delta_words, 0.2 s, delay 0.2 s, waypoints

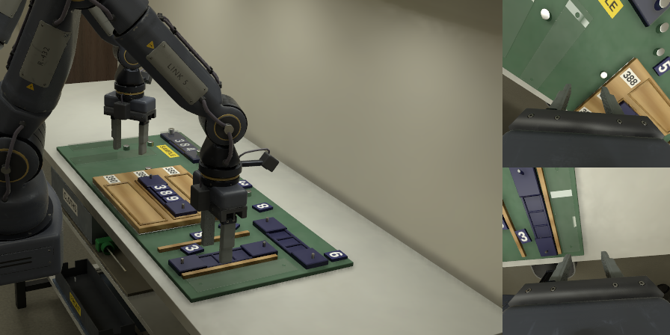R -23 621 1216, 0 100 0, 48 0 -88, 56. L -245 655 1769, 0 100 -1, 92 0 -39, 57. Base. Camera 726, 2 36 93, 100 -6 0

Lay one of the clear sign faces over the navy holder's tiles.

R up 1 tipaway 0 L left 44 down 12 away 75 cw 30 B500500500
